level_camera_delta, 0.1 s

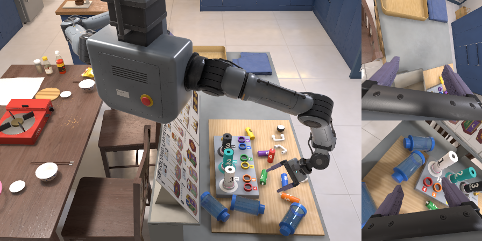R 377 1124 908, -75 66 6, -42 -53 74, 84. L -96 846 1639, 54 76 35, 83 -43 -34, 94. Base. Camera 1304, -2 65 76, 100 2 0

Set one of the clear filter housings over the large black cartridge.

R499506470474533508500 L500500500 B500500500
